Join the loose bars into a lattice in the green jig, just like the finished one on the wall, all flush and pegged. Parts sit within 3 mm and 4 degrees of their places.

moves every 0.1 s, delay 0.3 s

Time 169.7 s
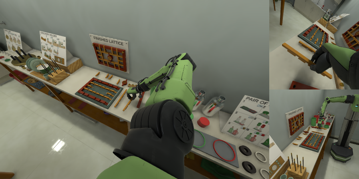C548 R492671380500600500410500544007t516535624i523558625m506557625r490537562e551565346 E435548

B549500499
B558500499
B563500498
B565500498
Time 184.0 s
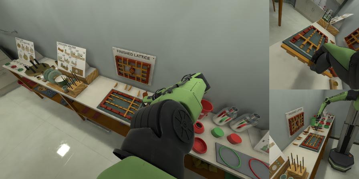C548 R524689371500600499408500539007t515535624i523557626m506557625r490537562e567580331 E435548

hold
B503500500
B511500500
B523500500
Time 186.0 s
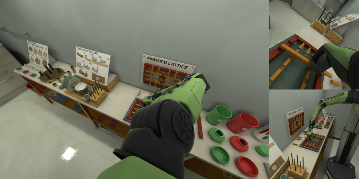C549 R524689371501600499408501539007t515535624i523557626m506557625r490537562e569580330 E435548

hold
hold
R486496502500500502500
R474492502500500505500
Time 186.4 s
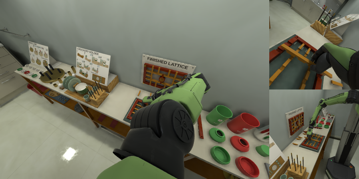C548 R523689371500600499408500539007t515535624i523557626m506556625r490537562e566580331 E435548

R472490502499500505500
R478492502499500504500
R486495502500500503500
R492497501
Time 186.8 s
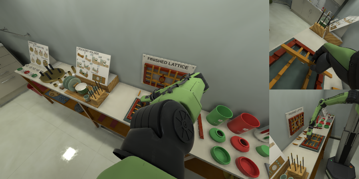C548 R517687372496600499408497539007t515535624i523557626m506556625r490537562e566580332 E435548

hold
hold
hold
R500502499
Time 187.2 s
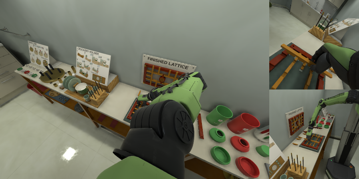C548 R511685372493600499408494539007t515535624i523557626m506556625r490537562e565580333 E435548

R500508499e500509500
R500514500e500515501
R500516501e499516501
R500510501e500511501
Re500504500
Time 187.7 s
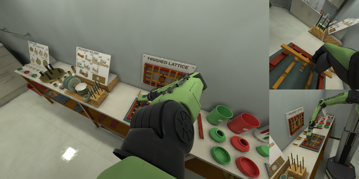C548 R512685372493600499408494540007t515535624i523557626m506556625r490537562e565580333 E435548

hold
hold
hold
hold
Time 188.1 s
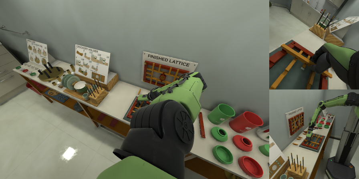C548 R511685372493600499408494539007t515535624i523557626m506556625r490537562e564580333 E435548

R500501499500499500500
R501501499
R501500499
hold
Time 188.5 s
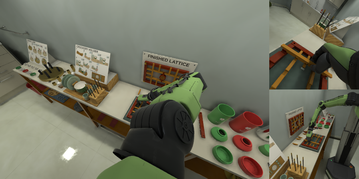C548 R512685372493600499408494539007t515535624i523557626m506556625r490537562e565580333 E435548

hold
R500500500
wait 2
R500502500e500503501
R500508500e500508501
R500514500e500514500
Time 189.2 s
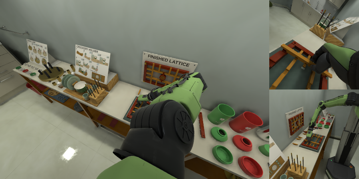C548 R512685372493600499408494539007t515535624i523557626m506556625r490537562e565580333 E435548

R499514500e500515500
R499509500e500510500
hold
hold
